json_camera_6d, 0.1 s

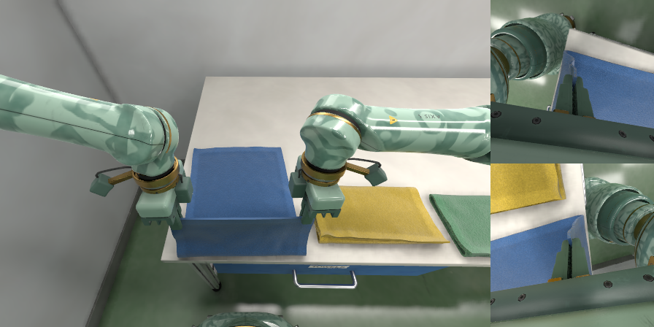R 126 109 424, 0 76 65, 4 65 -76, 3. L -139 119 419, 0 76 65, -3 -65 76, 3. Base. Head 0 52. Camera 1321, 0 -62 -79
{"right": {"position": [0.126, 0.109, 0.424], "rotation": [0.999, -0.032, 0.031, 0.044, 0.645, -0.762], "gripper": 0.003}, "left": {"position": [-0.139, 0.119, 0.419], "rotation": [-0.999, 0.025, -0.021, -0.032, -0.652, 0.757], "gripper": 0.003}, "base": [0.000, 0.000, 0.000], "head": [-0.001, 0.908]}

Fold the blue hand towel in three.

{"right": {"position": [0.125, 0.105, 0.442], "rotation": [0.999, -0.036, 0.025, 0.042, 0.611, -0.791], "gripper": 0.000}, "left": {"position": [-0.140, 0.114, 0.436], "rotation": [-0.999, 0.024, -0.022, -0.032, -0.618, 0.785], "gripper": 0.005}, "base": [0.000, 0.000, 0.001], "head": [-0.003, 0.908]}
